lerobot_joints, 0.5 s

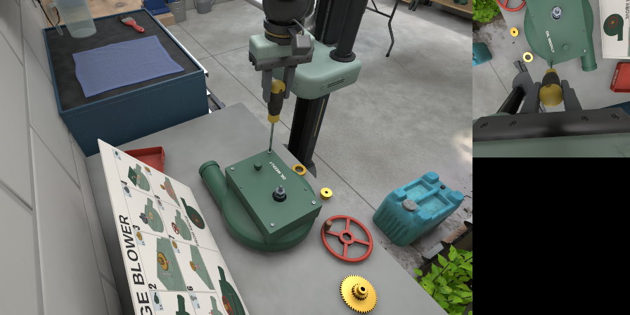R joints -46 22 1 95 0 62 -29, 394 375 294, 0 0 -100, 97 -24 0, 32. Torso joints 584. Camera 704 757 629, -32 -59 -74, -87 50 -2
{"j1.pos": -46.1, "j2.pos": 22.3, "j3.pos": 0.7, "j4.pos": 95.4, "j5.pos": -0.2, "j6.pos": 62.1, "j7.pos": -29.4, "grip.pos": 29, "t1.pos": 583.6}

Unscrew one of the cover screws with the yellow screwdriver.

{"j1.pos": -56.4, "j2.pos": 22.8, "j3.pos": -12.6, "j4.pos": 95.2, "j5.pos": 5.5, "j6.pos": 62.6, "j7.pos": 33.1, "grip.pos": 20, "t1.pos": 583.5}
